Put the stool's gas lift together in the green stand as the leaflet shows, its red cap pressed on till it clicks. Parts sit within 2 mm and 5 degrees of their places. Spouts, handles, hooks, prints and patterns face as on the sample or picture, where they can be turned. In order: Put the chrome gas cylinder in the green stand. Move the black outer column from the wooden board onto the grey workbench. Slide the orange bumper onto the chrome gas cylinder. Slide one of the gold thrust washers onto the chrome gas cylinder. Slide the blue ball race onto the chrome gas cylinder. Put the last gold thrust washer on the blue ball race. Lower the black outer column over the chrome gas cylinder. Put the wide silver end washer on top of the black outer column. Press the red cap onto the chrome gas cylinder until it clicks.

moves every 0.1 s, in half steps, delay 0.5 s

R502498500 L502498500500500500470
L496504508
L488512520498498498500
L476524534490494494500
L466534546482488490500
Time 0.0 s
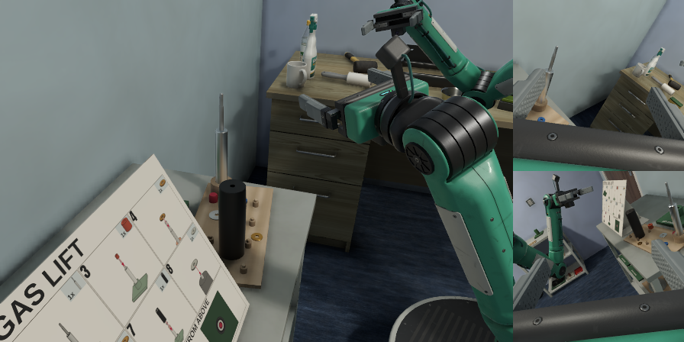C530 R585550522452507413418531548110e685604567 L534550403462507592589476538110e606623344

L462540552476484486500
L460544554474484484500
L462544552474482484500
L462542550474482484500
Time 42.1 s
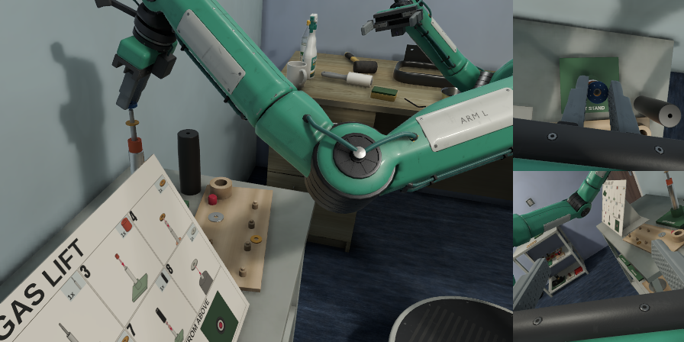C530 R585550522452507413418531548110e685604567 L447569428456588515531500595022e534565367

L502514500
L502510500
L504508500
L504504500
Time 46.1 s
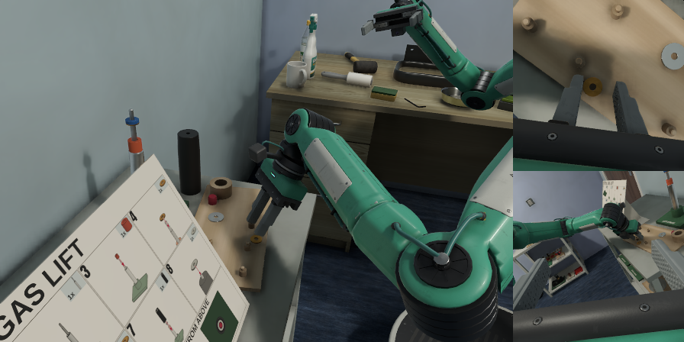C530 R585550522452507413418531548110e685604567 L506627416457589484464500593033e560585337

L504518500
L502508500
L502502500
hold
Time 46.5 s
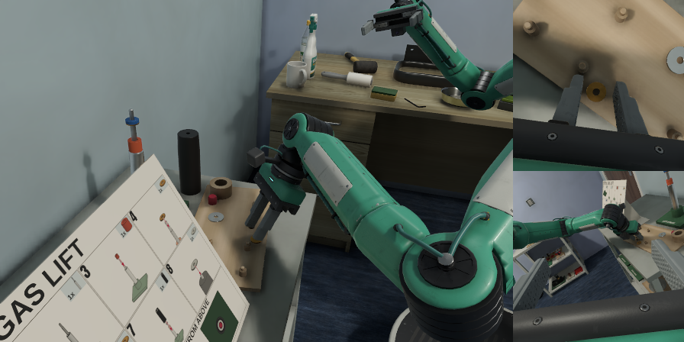C530 R585550522452507413418531548110e685604567 L505629414457589484464500593033e560585335

L502502500500500500485
hold
hold
hold
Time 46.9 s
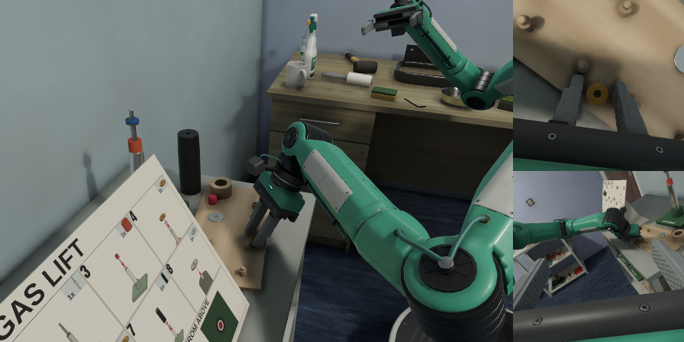C530 R585550522452507413418531548110e685604567 L505633414457589484464500593033e561586336

L502500498
L502484498
L500460500
L486428504500506500500
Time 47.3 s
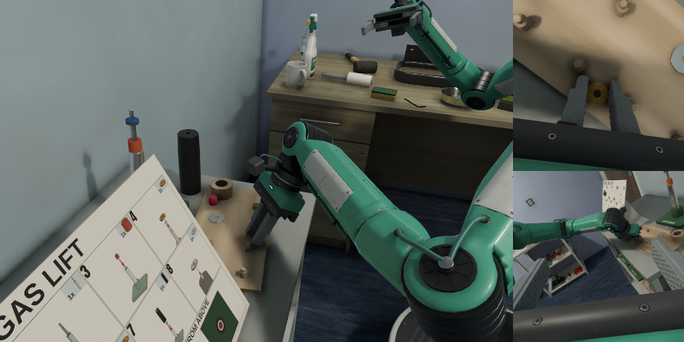C530 R585550522452507413418531548110e685604567 L505633414457589484464500593023e561586336

L470410506500514500500
L454404510500522500500
L442404512500528500500
L436408513500530500500
L432412515500532502500
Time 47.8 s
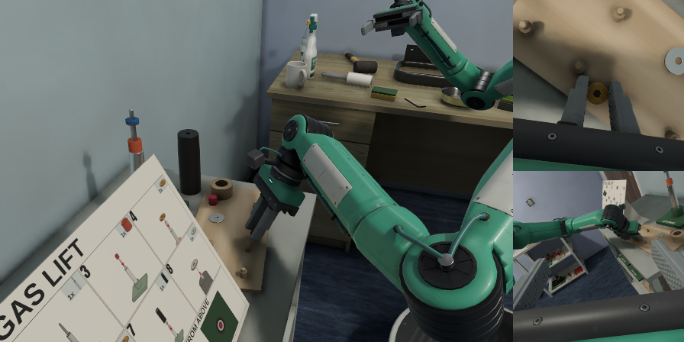C530 R585550522452507413418531548110e685604567 L505628414457589484465500593023e560585335

L428412517500532502500
L428416517500532500500
L426420517502532500500
L424422517502532502500
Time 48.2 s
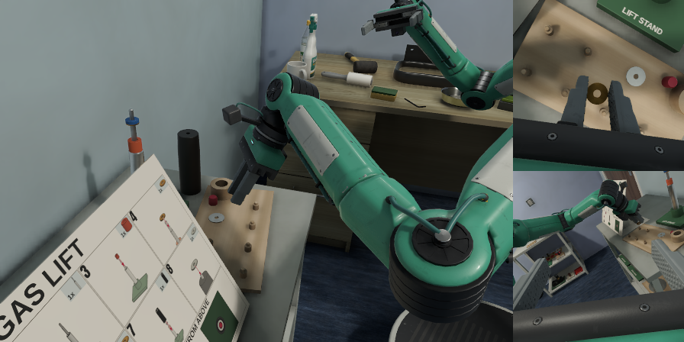C530 R585550522452507413418531548110e685604567 L494608417455589491481500598023e555578337

L424424517500532502500
L424426517500530502500
L430436517500526502500
L438446514500520502500
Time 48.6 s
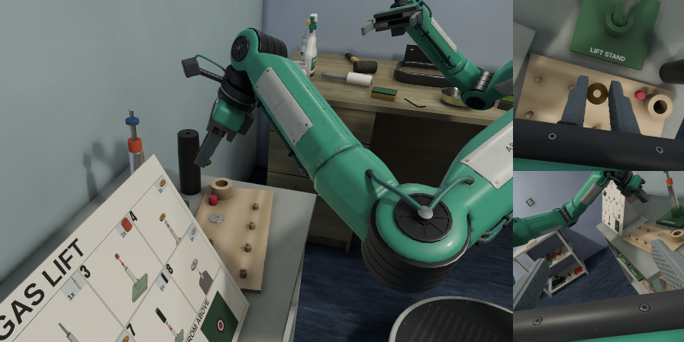C530 R585550522452507413418531548110e685604567 L478590420455589502505500600023e549573342

L454462512
L470478508500504502500
L486490502
L498494500
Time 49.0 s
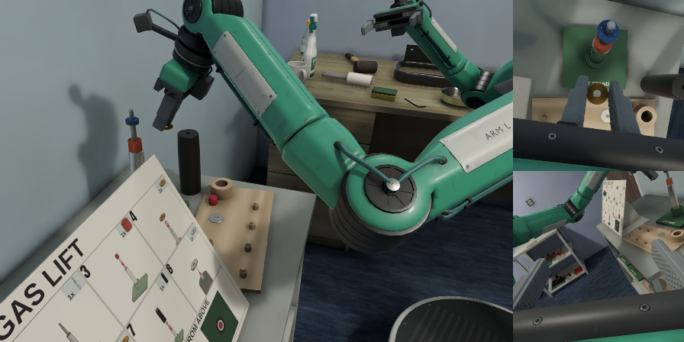C530 R585550522452507413418531548110e685604567 L461575423456589513528500596023e541569353

L504496500
hold
hold
hold
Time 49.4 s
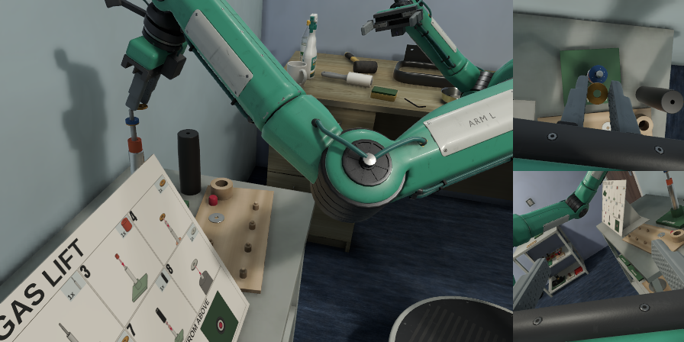C530 R585550522452507413418531548110e685604567 L451568426457589516535500594023e536565362

L492498504
L484498508
L482500510
L486504510
L494504504
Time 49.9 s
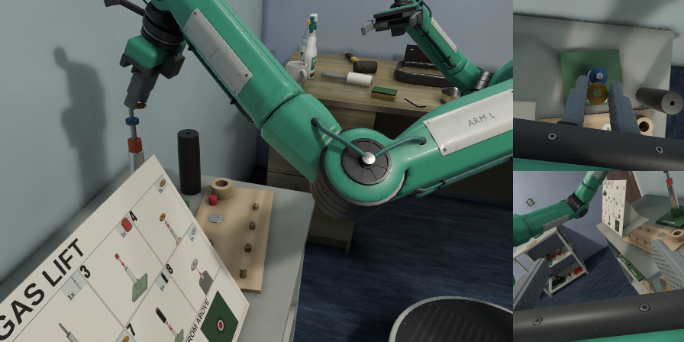C530 R585550522452507413418531548110e685604567 L451568426457589516535500594023e536565363

L500506500
L502508498
L504510500
L504516500
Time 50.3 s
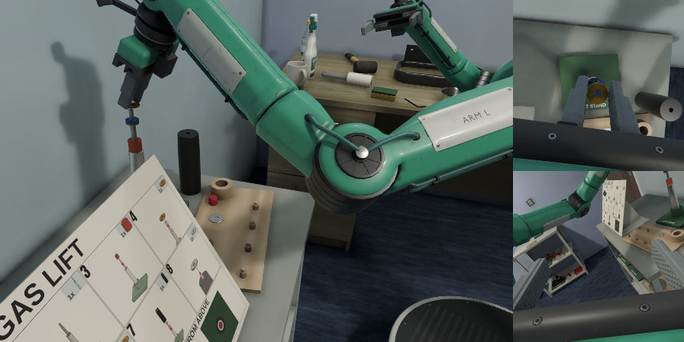C530 R585550522452507413418531548110e685604567 L447568427457589516535500594023e534564366

L504520500e502516506
L502518500
L502510502
L504502500
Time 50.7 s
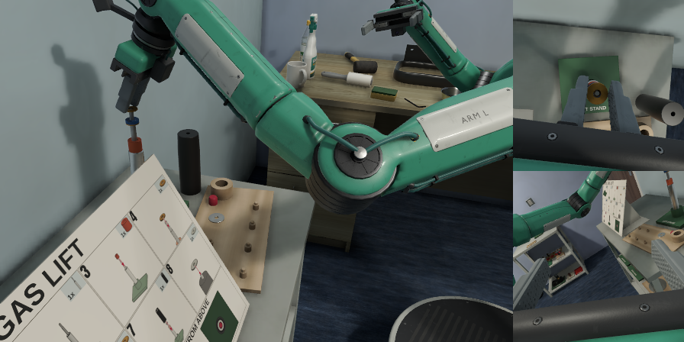C530 R585550522452507413418531548110e685604567 L446570428457589516535500594023e534565366

hold
hold
hold
L502500500500500498513
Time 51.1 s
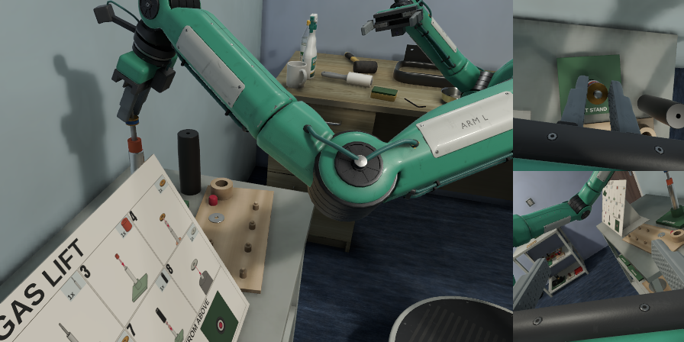C530 R585550522452507413418531548110e685604567 L446575428457589516535500594023e535567366

hold
L502498502500500500500
L504496500
L514494496
L532492490
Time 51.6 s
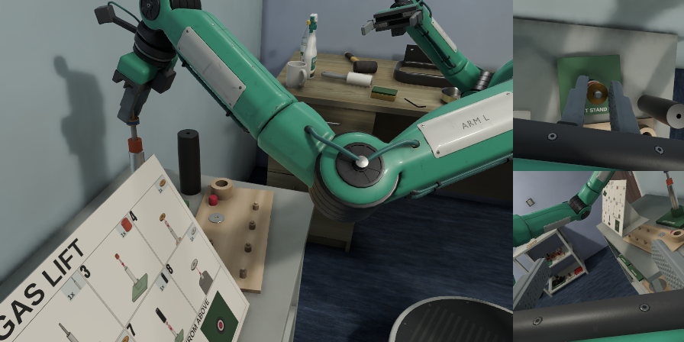C530 R585550522452507413418531548110e685604567 L447575428456588516535500594023e535568366

L554500494500500502534
L574514509
L574532535500498502500
L559548568
